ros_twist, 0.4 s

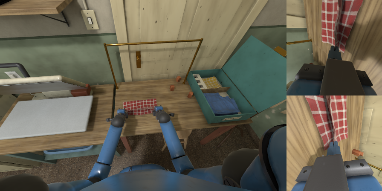R 554 -158 42, 71 3 -70, 70 3 72, 2. L 556 104 44, 71 -5 -70, -70 5 -72, 2. Base. Head -6 53. Camera 104 -7 829, 60 -6 -79, -10 -100 0

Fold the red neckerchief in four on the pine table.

right_twist: {linear: {x: 0.044, y: 0.003, z: 0.077}, angular: {x: 0.01, y: 0.04, z: 0.01}}
right_gripper: {position: 0.000}
left_twist: {linear: {x: 0.043, y: -0.002, z: 0.081}, angular: {x: 0.00, y: 0.02, z: -0.04}}
left_gripper: {position: 0.000}
cmd_vel: {linear: {x: 0.000, y: 0.000}, angular: {z: 0.000}}
head: {pan: 0.00, tilt: 0.00}
